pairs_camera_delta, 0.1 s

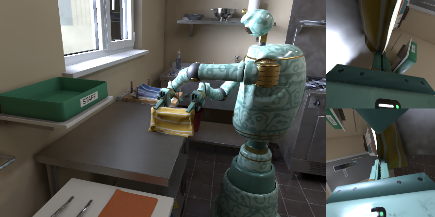R 136 17 1256, -51 63 -59, 8 72 69, 4. L -36 0 1295, -50 63 -59, -8 -72 -69, 3. Base. Camera 1413, 3 -94 -34

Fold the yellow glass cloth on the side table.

R: position x=+5 y=+6 z=+23 rotation rx=+5.4 ry=+0.5 rz=-1.7 grip=-2 | L: position x=+5 y=+6 z=+23 rotation rx=+5.8 ry=+0.6 rz=-1.2 grip=-3
